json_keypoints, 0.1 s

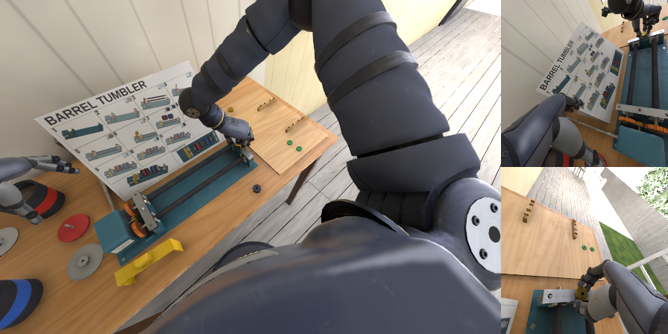R 476 -158 922, 0 0 -100, -26 -97 0, 22, tips 17 26 124, 24 64 126, 7 62 125, -10 43 56, -22 41 51. L 429 301 1041, 0 0 -100, -87 50 0, 96, tips 15 12 123, 21 -106 124, 4 -106 125, -13 -107 122, -28 -104 102. Base. Camera 111 -29 1387, 47 -22 -85, -43 -90 0
{"right": {"points": [476.3, -158.4, 1042.4, 481.5, -138.0, 922.4, 470.8, -178.2, 922.3], "thumb": [16.8, 26.3, 124.4], "index": [24.3, 63.8, 125.5], "middle": [6.6, 62.1, 124.9], "ring": [-10.0, 43.0, 55.8], "little": [-21.7, 41.5, 51.0]}, "left": {"points": [429.1, 301.1, 1161.2, 378.8, 330.1, 1041.2, 479.2, 272.0, 1041.1], "thumb": [15.1, 12.0, 123.1], "index": [21.1, -105.7, 124.2], "middle": [4.0, -106.2, 125.3], "ring": [-12.5, -106.9, 121.6], "little": [-28.1, -104.4, 102.2]}, "base": [0.0, 0.0, 0.000]}

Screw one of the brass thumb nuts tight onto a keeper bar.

{"right": {"points": [476.7, -158.0, 1040.3, 479.7, -134.6, 920.3, 473.3, -180.8, 920.2], "thumb": [16.7, 23.4, 124.4], "index": [24.3, 66.8, 125.5], "middle": [6.6, 65.7, 124.9], "ring": [-10.1, 43.3, 55.5], "little": [-20.9, 40.6, 51.9]}, "left": {"points": [429.8, 301.2, 1160.7, 379.4, 330.3, 1040.8, 479.8, 272.1, 1040.6]}}
